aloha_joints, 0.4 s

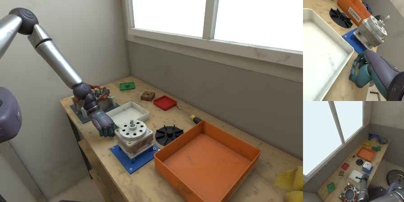R joints -48 74 -39 115 14 10 95, 422 -46 823, 0 0 -100, 20 -98 0, 0, tips 18 35 106, 19 56 107, 6 45 64, -10 42 58, -21 41 52. Torso joints 798. Base. Camera 221 -652 1360, 51 69 -51, 78 -62 -5
[-0.838, 1.295, -0.678, 2.007, 0.251, 0.168, 1.656, 0.00, 0.018, 0.035, 0.106, 0.019, 0.056, 0.107, 0.006, 0.045, 0.064, -0.010, 0.042, 0.058, -0.021, 0.041, 0.052, 0.798, 0.000, 0.000, 0.000]

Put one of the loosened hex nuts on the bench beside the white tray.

[-0.836, 1.306, -0.673, 2.000, 0.255, 0.164, 1.660, 0.00, 0.018, 0.039, 0.104, 0.020, 0.053, 0.106, 0.006, 0.045, 0.064, -0.011, 0.042, 0.057, -0.021, 0.040, 0.053, 0.798, 0.000, 0.000, 0.000]
